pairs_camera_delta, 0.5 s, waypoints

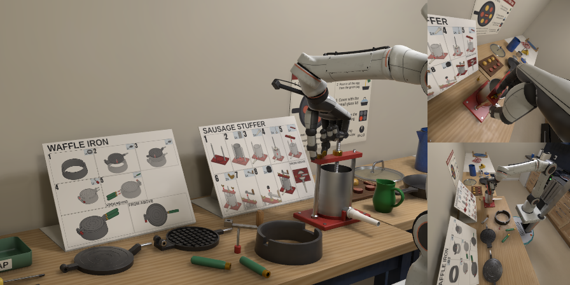R 317 27 1867, -4 97 24, 63 -17 76, 25, tips 21 34 176, 22 100 178, 9 62 105, -14 57 94, -31 56 84. Base. Camera 691, 4 -97 -24

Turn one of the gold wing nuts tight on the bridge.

position x=-4 y=+6 z=-24 rotation rx=-0.1 ry=+0.1 rz=-0.3 grip=-10 thumb thumb_x=+0 thumb_y=+0 thumb_z=+0 index index_x=-2 index_y=+0 index_z=+0 middle middle_x=+0 middle_y=+0 middle_z=-1 ring ring_x=+0 ring_y=+0 ring_z=+0 little little_x=+0 little_y=+0 little_z=+0 | base forward=+0 left=+0 turn_left=+0.0
